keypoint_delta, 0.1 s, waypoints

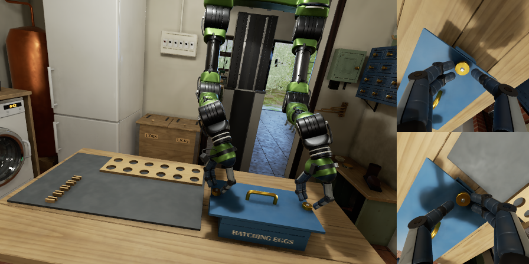R 109 386 624, 0 100 0, -64 0 77, 30, tips 0 -25 145, 12 22 146, -12 23 146. L 404 386 594, -1 100 0, 43 1 -90, 30, tips 0 24 144, 12 -24 146, -12 -21 146. Base. Camera 501, 4 32 95, 99 -12 0

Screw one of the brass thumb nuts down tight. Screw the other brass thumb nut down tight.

R465421543518500477480500522t500486501i500516501m500514501 L536421539514500472487500529t500515501i500486500m500482500 B500501500
